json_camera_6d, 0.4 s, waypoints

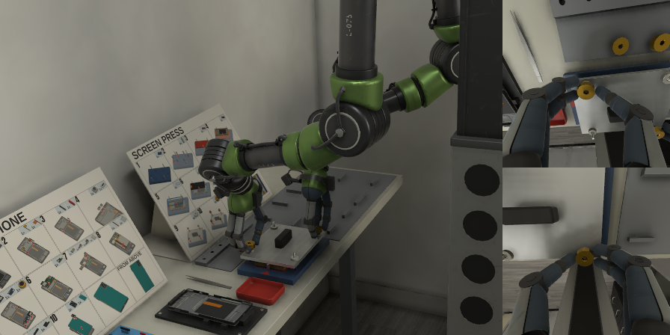R 156 141 1652, 8 93 37, 41 -37 83, 25, tips 0 -24 145, 12 19 146, -12 19 146. L -5 173 1604, 8 93 35, 65 -31 69, 23, tips 0 22 145, 12 -19 146, -12 -18 146. Base. Camera 1599, -8 -93 -36
{"right": {"position": [0.156, 0.141, 1.652], "rotation": [-0.907, -0.086, 0.412, 0.414, -0.369, 0.832], "gripper": 0.025, "thumb": [0.000, -0.024, 0.145], "index": [0.012, 0.019, 0.146], "middle": [-0.012, 0.019, 0.146]}, "left": {"position": [-0.005, 0.173, 1.604], "rotation": [-0.754, -0.175, 0.633, 0.652, -0.313, 0.690], "gripper": 0.023, "thumb": [0.000, 0.022, 0.145], "index": [0.012, -0.019, 0.146], "middle": [-0.012, -0.018, 0.146]}, "base": [0.000, 0.000, 0.000]}

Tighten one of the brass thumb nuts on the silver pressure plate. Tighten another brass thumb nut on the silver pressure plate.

{"right": {"position": [0.154, 0.141, 1.651], "rotation": [-0.859, 0.245, -0.449, -0.506, -0.276, 0.817], "gripper": 0.028, "thumb": [0.000, -0.023, 0.145], "index": [0.012, 0.022, 0.146], "middle": [-0.012, 0.022, 0.146]}, "left": {"position": [-0.004, 0.173, 1.604], "rotation": [-0.966, 0.158, -0.203, -0.245, -0.329, 0.912], "gripper": 0.027, "thumb": [0.000, 0.023, 0.145], "index": [0.012, -0.023, 0.146], "middle": [-0.012, -0.022, 0.147]}, "base": [0.000, 0.000, 0.000]}
